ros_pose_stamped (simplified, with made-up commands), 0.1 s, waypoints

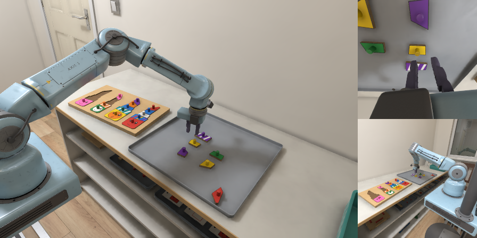R 629 -201 72, -1 0 -100, -31 95 0, 26. Base. Camera -6 -645 637, 64 54 -55, 66 -75 4
pose: {position: {x: 0.6290, y: -0.2014, z: 0.0722}, orientation: {x: 0.159, y: -0.987, z: -0.002, w: 0.003}}
gripper: {position: 0.0262}
base: {forward: 0.0000, left: 0.0000, turn_left: 0.000}

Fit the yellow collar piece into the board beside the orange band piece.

pose: {position: {x: 0.6291, y: -0.2105, z: 0.0568}, orientation: {x: 0.037, y: -0.999, z: 0.002, w: 0.002}}
base: {forward: 0.0000, left: -0.0001, turn_left: 0.000}
